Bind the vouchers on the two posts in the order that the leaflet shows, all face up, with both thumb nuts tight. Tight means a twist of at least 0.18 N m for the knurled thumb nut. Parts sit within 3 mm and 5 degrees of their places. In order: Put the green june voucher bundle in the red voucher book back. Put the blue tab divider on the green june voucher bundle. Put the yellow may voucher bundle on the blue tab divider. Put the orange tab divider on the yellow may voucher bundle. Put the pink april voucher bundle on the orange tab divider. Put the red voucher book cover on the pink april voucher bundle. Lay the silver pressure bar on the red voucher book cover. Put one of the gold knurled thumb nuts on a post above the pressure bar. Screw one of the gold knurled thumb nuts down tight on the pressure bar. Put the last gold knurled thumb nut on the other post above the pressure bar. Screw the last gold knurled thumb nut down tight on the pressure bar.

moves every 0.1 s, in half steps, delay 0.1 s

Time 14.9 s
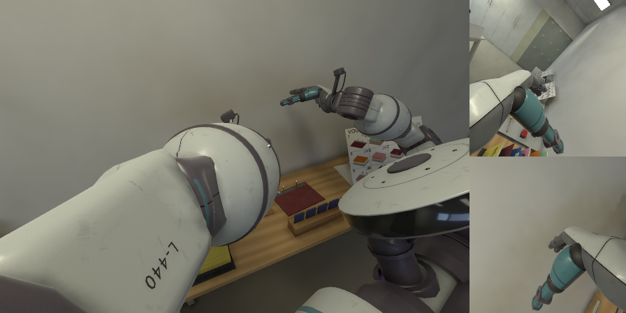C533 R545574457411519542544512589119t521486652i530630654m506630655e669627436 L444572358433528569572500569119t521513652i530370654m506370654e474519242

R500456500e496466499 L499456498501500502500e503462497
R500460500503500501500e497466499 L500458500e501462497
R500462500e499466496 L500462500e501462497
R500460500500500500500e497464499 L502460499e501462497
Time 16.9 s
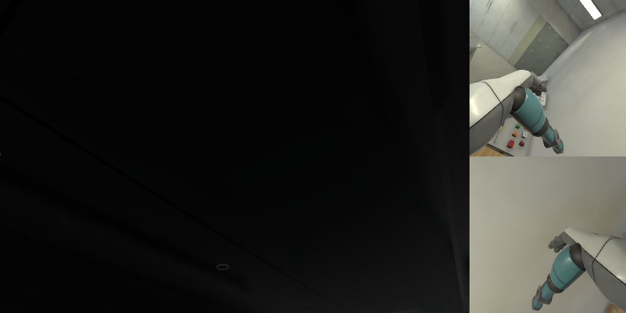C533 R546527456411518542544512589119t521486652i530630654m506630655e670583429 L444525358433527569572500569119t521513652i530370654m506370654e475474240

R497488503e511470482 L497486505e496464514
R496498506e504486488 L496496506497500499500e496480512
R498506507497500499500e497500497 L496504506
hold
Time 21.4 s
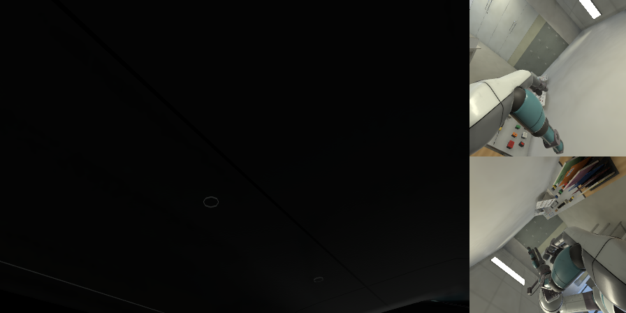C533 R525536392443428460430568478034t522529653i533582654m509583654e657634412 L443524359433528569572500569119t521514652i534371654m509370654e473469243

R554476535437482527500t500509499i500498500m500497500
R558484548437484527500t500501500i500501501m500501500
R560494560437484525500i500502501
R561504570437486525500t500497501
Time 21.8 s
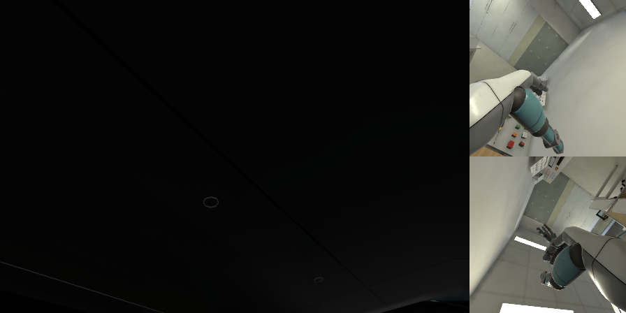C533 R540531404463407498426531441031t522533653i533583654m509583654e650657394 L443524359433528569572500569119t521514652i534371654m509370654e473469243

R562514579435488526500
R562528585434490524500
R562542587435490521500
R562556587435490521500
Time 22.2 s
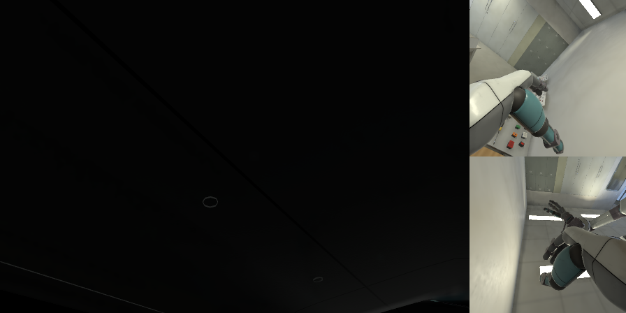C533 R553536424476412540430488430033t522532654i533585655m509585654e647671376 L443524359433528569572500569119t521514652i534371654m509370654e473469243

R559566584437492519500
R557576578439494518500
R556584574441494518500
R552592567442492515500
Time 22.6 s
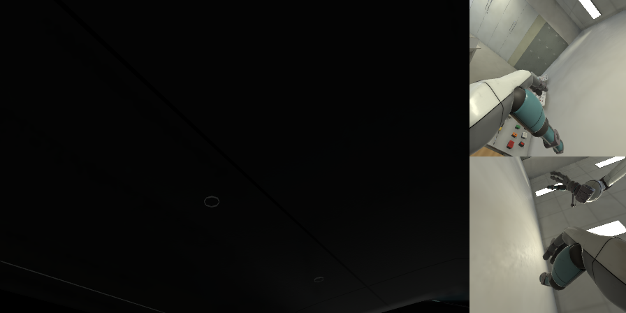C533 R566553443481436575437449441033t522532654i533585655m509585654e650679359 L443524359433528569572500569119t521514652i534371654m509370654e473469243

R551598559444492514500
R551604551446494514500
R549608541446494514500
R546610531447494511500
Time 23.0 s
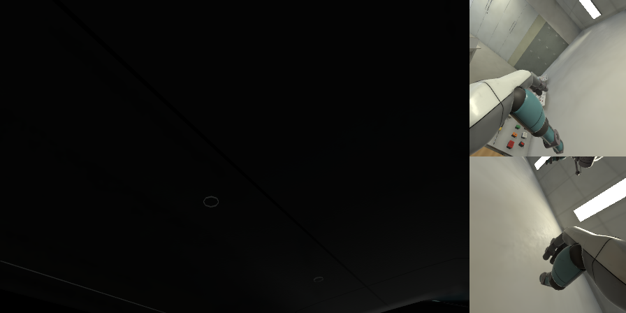C533 R577576455481470593447424464033t522532654i533585655m509585654e658681344 L443524359433528569572500569119t521514652i534371654m509370654e473469243

R545612523447494511500
R545616515449492513500
R544616506449492513500
R543616496449492513500
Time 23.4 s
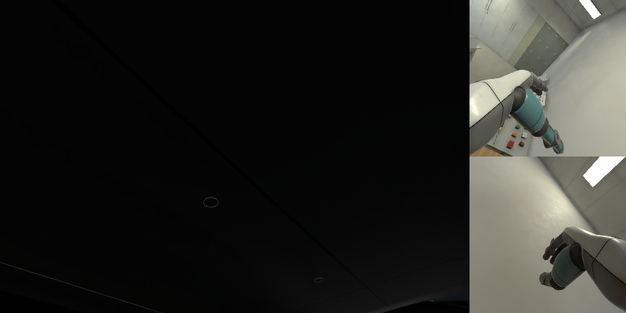C533 R586603459475505597455411493033t522532654i533585655m509585654e671679329 L443524359434528569572500569119t521514652i534371654m509370654e473469243

R544614486451492512500
R542614475452490514500
R541610465452490514500
R541606457452490514500
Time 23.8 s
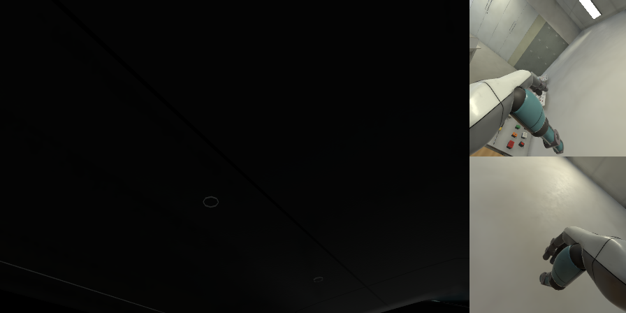C533 R595629453466537587463410524033t522532654i533585655m509585654e686672314 L443524359433528569572500569119t521514652i534371654m509370654e473469243

R539596451456490514500
R534582451462492513500
R527562460470494510500
R514532479 L500500500
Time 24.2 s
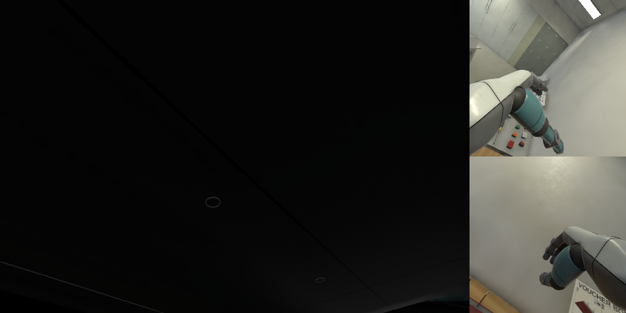C533 R602648442457556571470417547033t522532654i533585655m509585654e701661302 L444524359433528569572500569119t521514652i534371654m509370654e474469243

hold
R498500501497500499500
hold
hold
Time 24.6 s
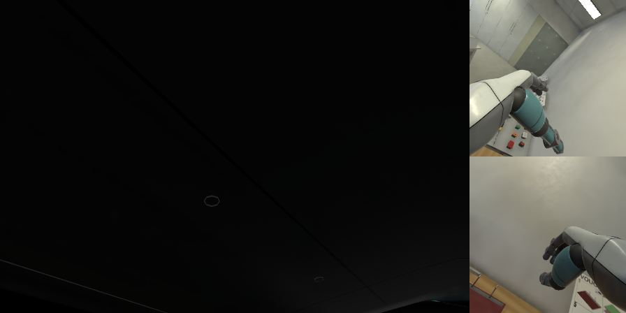C533 R603649442456557569470418549033t522532654i533585655m509585654e702660302 L443524359433528569572500569119t521514652i534371654m509370654e474469243

hold
L497500499
L492502494503500497500
L486506490506498492500e497504484
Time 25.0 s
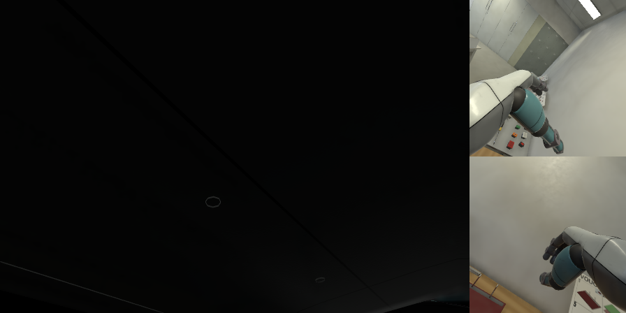C533 R603649442456557569470418549033t522532654i533585655m509585654e702660302 L443524358434528569572499569119t521514652i534371654m509370654e473470242

L478510484509496489500e499504477
L473512482510496486500e496508470
L469516477513494481500e492512463
L465518471518494477500e492514456
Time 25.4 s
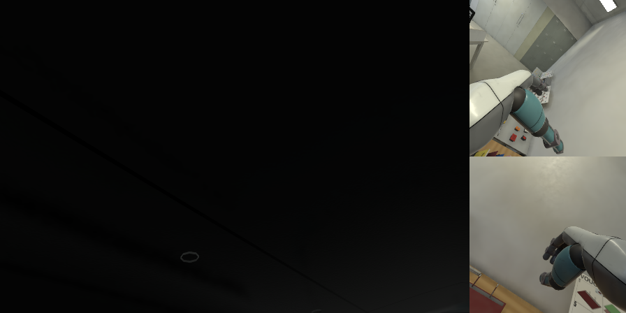C533 R603649442456557569470418549033t522532654i533585655m509585654e702660302 L437527354434530569569485571119t521514652i534371654m509370654e472471236

L460522467521492474500e490518451
L457528466523490469500e489522447
L456530464527490466500e487528441
L458532463530490465500e485532435
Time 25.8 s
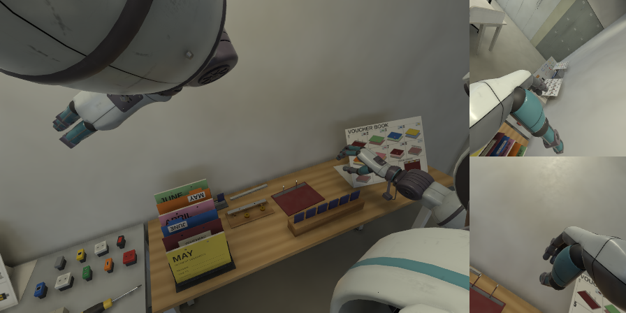C533 R603649442456557569470418549033t522532654i533585655m509585654e702660302 L428533347436531571558458570119t521514652i534371654m509370654e469476224

L460538463534488461500e484538434
L461544465539486458500e484544434
L464546468542486455500e482550432
L467546471545486451500e481556430
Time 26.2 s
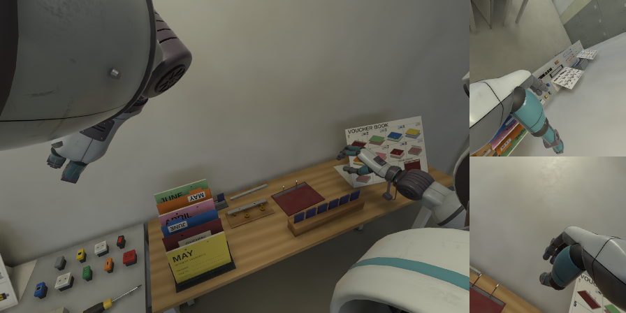C533 R603649442456557569470418549033t522532654i533585655m509585654e702660302 L420543340438528574533424557119t521514652i534371654m509370654e466486209

L471548476548484448500e480562433
L477550482549482446500e477570436
L482548491553482443500e474576439
L485544501556482439500e473582444
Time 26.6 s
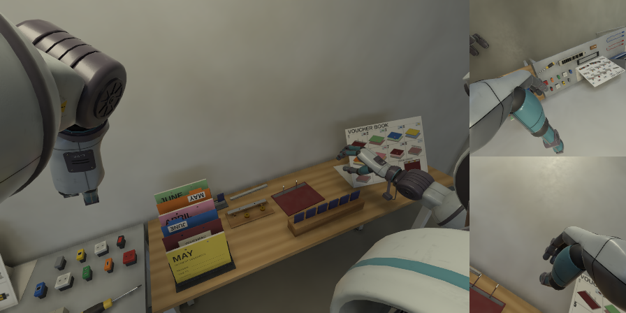C533 R603649442456557569470418549033t522532654i533585655m509585654e702660302 L415553336439524575491403523119t521514652i534371654m509370654e461501195

L488540508557482437500e471588451
L490540514556480435500e467596458
L494536521556480433500e465600465
L497534530554482434500e463602477
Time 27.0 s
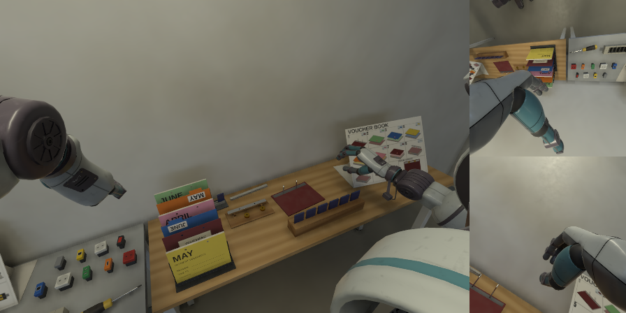C533 R603649441456557569469418549033t522532654i533585655m509585654e702660302 L414562340437521575446419477119t521514652i534371654m509370654e454521186

L499530536551484432500
L503528541549484431500
L505524547547484432500e462600506
L507522553542486431500e459604516
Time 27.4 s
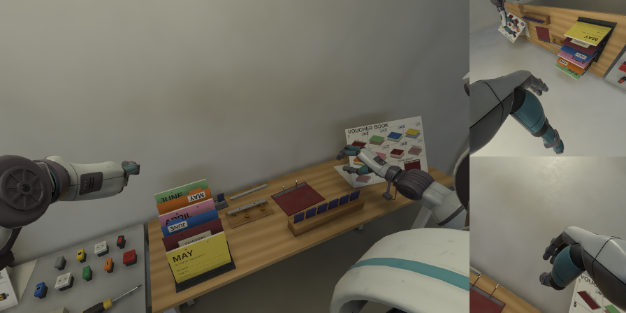C533 R603649441456557569469418549033t522532654i533585655m509585654e702660302 L414567347438524575423463448119t521514652i534371654m509370654e448536184

L511522558541490432500e459600524
L511520559539490432500e463592533
L514520563535492434500e463588540
L518518566531494435500
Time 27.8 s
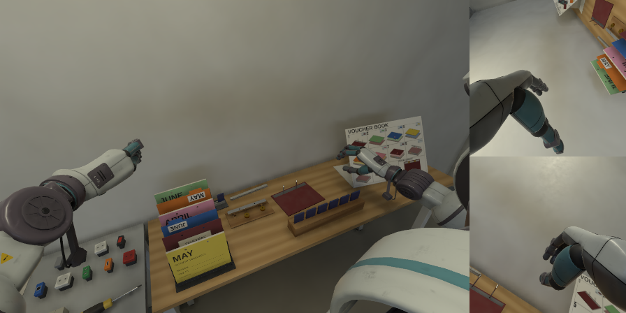C533 R603649441456557569469418549033t522532654i533585655m509585654e702660302 L417573362448534578427529439119t521514652i534371654m509370654e438562191

L519514570529494436500
L521518571525494437500
L523516570522496440500e471560564
L525512570519496443500e473548564
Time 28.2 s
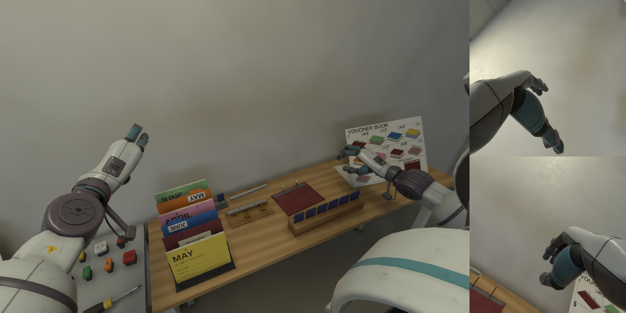C533 R603649442456557569469418549033t522532654i533585655m509585654e702660302 L422576377463541584455571446119t521514652i534371654m509370654e431576203

L527514569518498446500e475546565
L529520568515498449500e478544568
L532516563512498454500e482538565
L530518560511498456500e483530564
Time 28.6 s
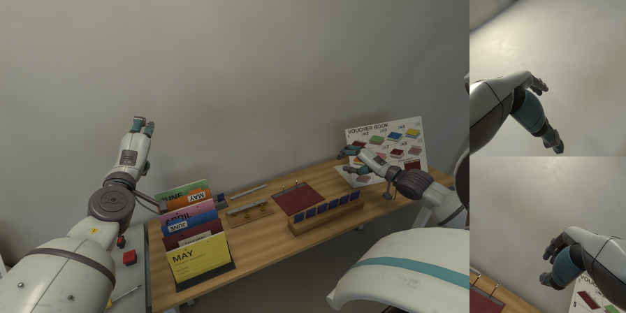C533 R603649442456557569470418549033t522532654i533585655m509585654e702660302 L428578390477543587484587453119t521514652i534371654m509370654e427583215

L529520556508498460500e485522564
L530514551507498464500e488518559
L530514547504500467500e490516554
L527516544503500470500e492512551
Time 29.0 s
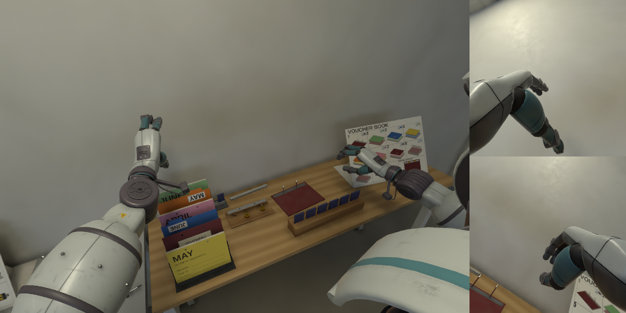C533 R603649442457557569469418549033t522532654i533585655m509585654e702661302 L435583403491543590514590458119t521514652i534371654m509370654e423590231

L526512540504498473500e492508547
L524512534501498478500e495506542
L520510527501500483500e497504535
L518508522501500485500e497502528
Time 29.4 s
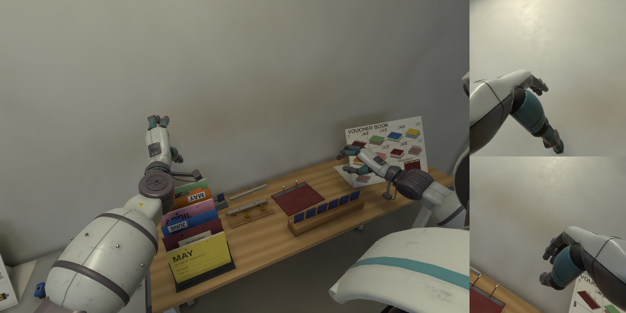C533 R603649442456557569470418549033t522532654i533585655m509585654e702660302 L441585411498543590530586460119t521514652i534371654m509370654e421591240

L514510516500498487500e497502524
L511506513499498492500e499500517
L507502508501500496500e499500511
hold
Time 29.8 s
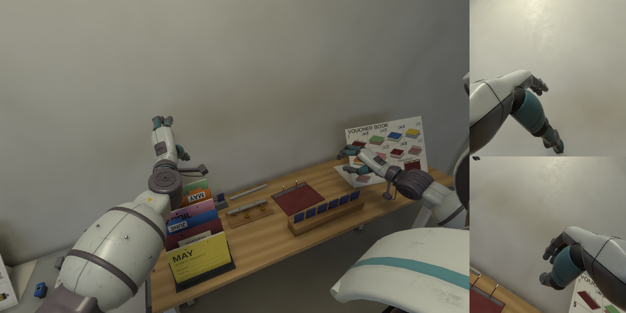C533 R603649442456557569470418548033t522532654i533585655m509585654e702660302 L443586414500543591536584460119t521514652i534371654m509370654e421591244

hold
hold
L500500500
hold
B500501500
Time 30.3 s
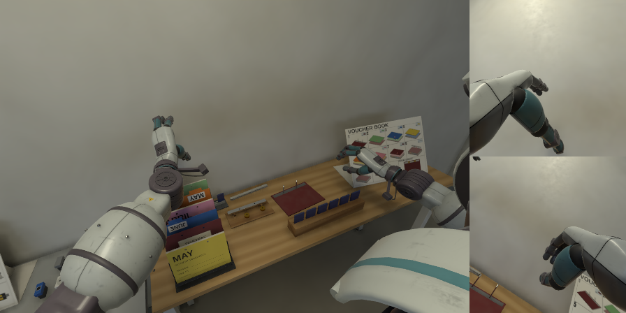C533 R603649442456557569469418549033t522532654i533585655m509585654e702660302 L443587414501543590536584460119t521514652i534371654m509370654e421591244

B499504499
B497508498
B495512497
B494515496
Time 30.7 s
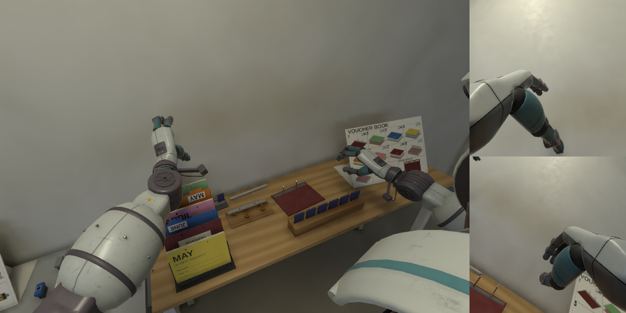C533 R602650439457557569470418549033t522532654i533585655m509585654e700660299 L442587413501543590536584460119t521514652i534371654m509370654e419591242

B493519495
B492522495
B491525494
B490528493
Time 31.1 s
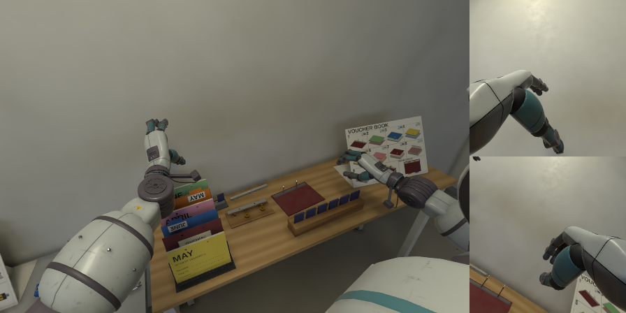C533 R599649431458557570471418549033t522532654i533585655m509585654e695660289 L439587407502543590535584459119t521514652i534371654m509370654e413591237

B489531492
B488533492
B488534492
B487536491
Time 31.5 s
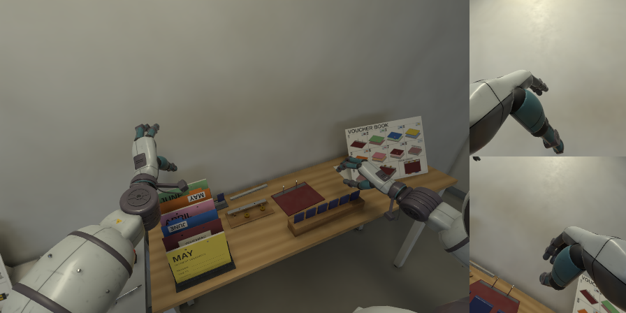C533 R594649419459557571472418550033t522532654i533585655m509585654e688660278 L434586399504543590535584459119t521514652i534371654m509370654e405591231

B487537490
R500500500 B487538490
B486538491
B486538491
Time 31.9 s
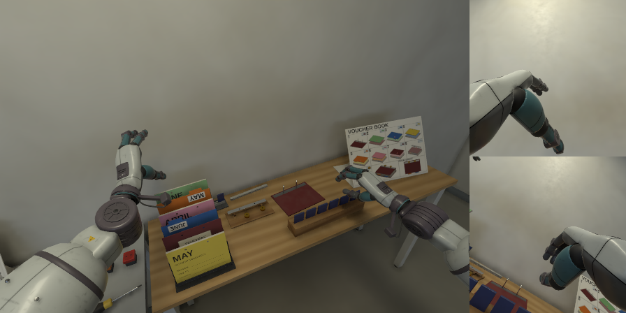C533 R587649403462557572473418551033t522532654i533585655m509585654e675660257 L426587388507543590533584457119t521514652i534371654m509370654e391591220

B486538491
B487537491
B487536491
B488534491
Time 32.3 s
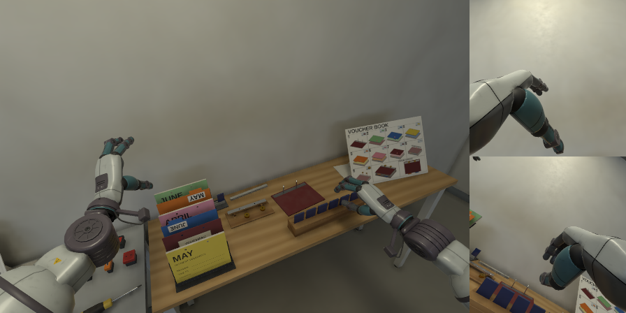C533 R581649391463557573475418551033t522532654i533585655m509585654e667660244 L420586379510543590532584457119t521514652i534371654m509370654e382591214

B489532492
B489530493
B490527493
B491524494
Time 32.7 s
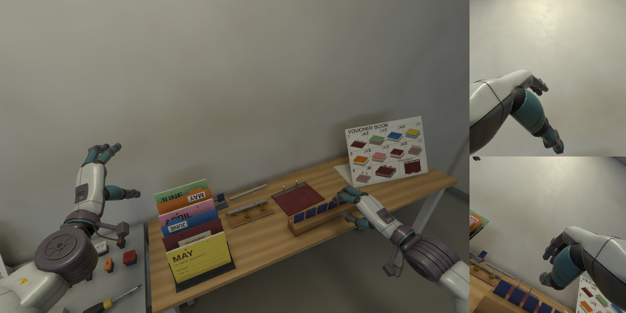C533 R574649378465557574476418552033t522532654i533585655m509585654e655660227 L413587371512543590531584456119t521514652i534371654m509370654e369591205

B492521495
B494518495
B495515496
B496511497
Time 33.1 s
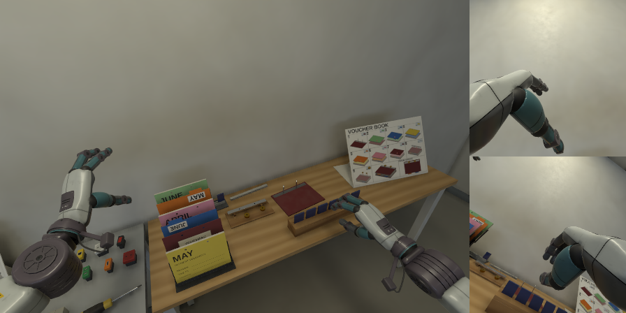C533 R571649371467557575477418552033t522532654i533585655m509585654e649660219 L409586366513543590530584455119t521514652i534371654m509370654e363591201

B497507499
hold
hold
hold
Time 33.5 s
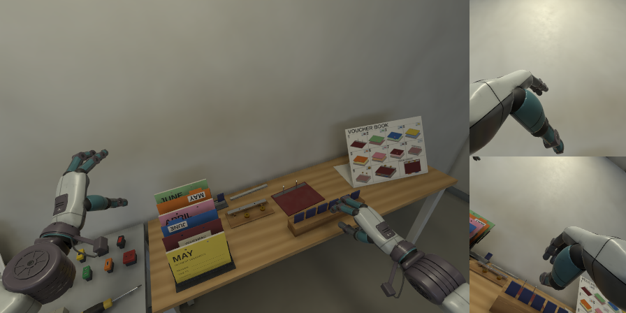C533 R570649369467557575477418552033t522532654i533585655m509585654e648660217 L408586365513543589530584455119t521514652i534371654m509370654e362591200

hold
hold
hold
L519512519489496504500t500498501i500506501m500503500
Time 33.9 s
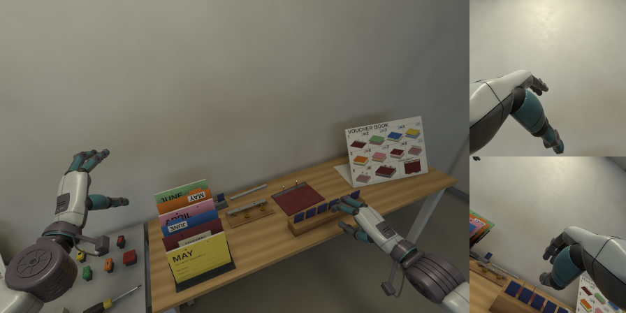C533 R570649370467557575477418552033t522532654i533585655m509585654e648660217 L408587365513543589530584455119t521514652i534371654m509370654e362591200

L542526543477492506500t500494501i500509501m500506500
L554536568465488508500t500491501i500511500m500509500e506452601
L555542583455488511500t500489501i500510500m500511500e514434624
L554544594449488513500t500489501i500510500m500511500e526424643
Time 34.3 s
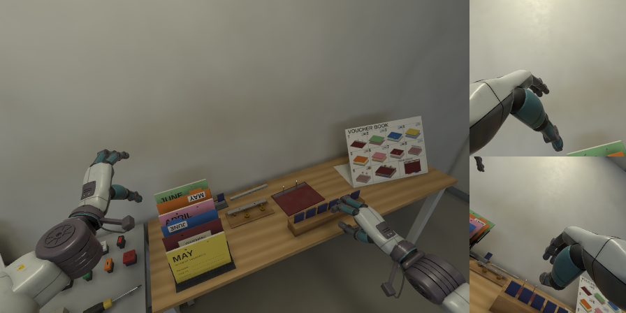C533 R570649369467557575477418552033t522532654i533585655m509585654e648661217 L416593376506559580530576442108t521508653i534382655m509377654e362586213

L554552598445490512500i500510500m500511500e543422654
L552550599442490511500i500511500m500511500e558420656
L549552597444492508500t500499498i500511500m500511500e574426653
L545560591447492505500t500495499i500511500m500511500e582446639
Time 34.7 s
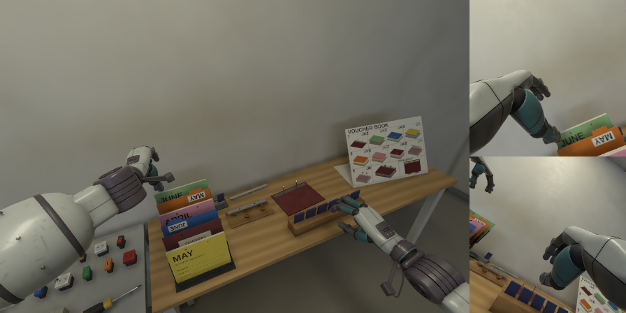C533 R570649370467557575477418553033t522532654i533585655m509585654e648661217 L428608399495589546530545416083t522498654i534396655m509393654e375567253

L537562580453494503500t500492499i500511500m500511500e585466623
L525560555465496501500t500490500i500505500m500511500e567488587
L512552530479496501500t500489500i500505500m500505500e542504551
L501532510t500489500i500503500m500505500
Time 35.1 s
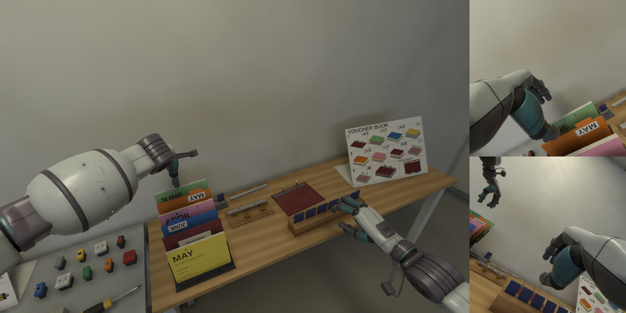C533 R570650370467558575477418553033t522532654i533585655m509585654e648661217 L433620410493597522533523408063t522489653i534406655m509405654e387563271

Lt500489500
L499498498500500500500t500496500i500503500m500504500
Lt500501500i500501500m500501500
Lt500499500
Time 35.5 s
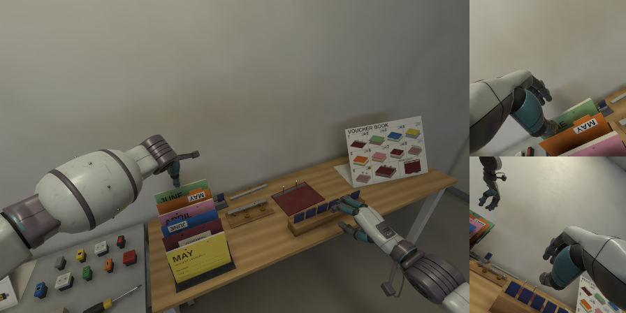C533 R570649369467557575477418552033t522532654i533585655m509585654e648660217 L433622410493598519533521408049t522479653i534409655m509409654e389564274

L501502502t500497500i500501500m500501500
Lt501487498i499505499m500505498
Lt500498500i500499500m500499500
L503504503t499497500i500501500m500501500
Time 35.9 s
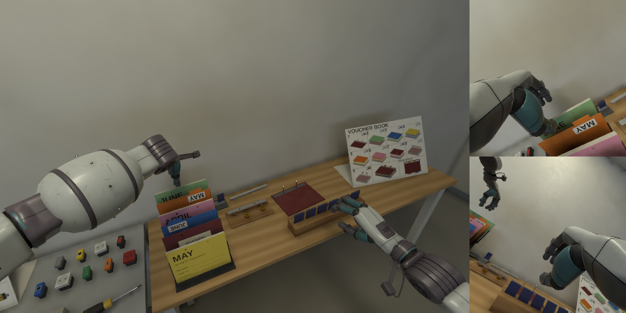C533 R570649370467557575477418552033t522532654i533585655m509585654e648660217 L433623411493598519533521408039t522472652i533412654m509412653e389564274

L509516514500502500500t499498501i500503501m500503501
L511530515500504500500i500504500m500504500
L507540508t500496500i500505500m500504500
L499542503t500495500i500506500m500505500
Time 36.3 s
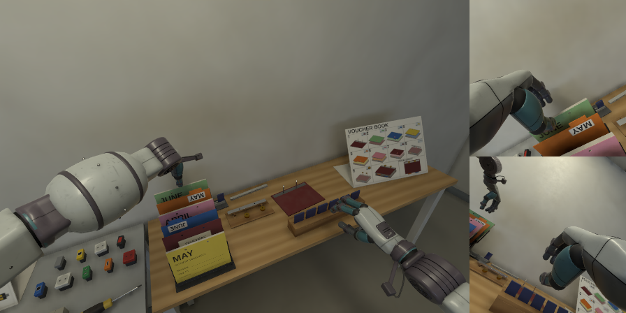C533 R570649370467557575477418553033t522532654i533585655m509585654e648660217 L435627413494598519532520407036t521470653i533414655m509414654e391566276

L497538503e504516505
L498534507t500496500i500505500m500504500
L499532509t500496500i500506500m500505500
L500528506496500499500t500496500i500506500
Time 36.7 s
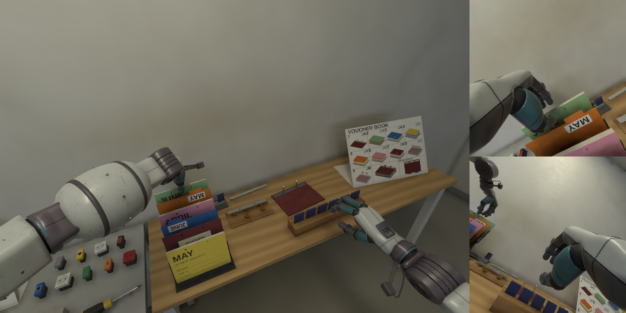C533 R570649369467557575477418552033t522532654i533585655m509585654e648660217 L435636414494598519532520407024t522465653i533421655m509419654e392572277

L499520504489500497500t500496500i500506500m500505500
L499514503484500495500t500495500i500506500m500505500
L499514503481500494500t500495500i500500499m500505500
L499510503479500492500t500495500m500505500
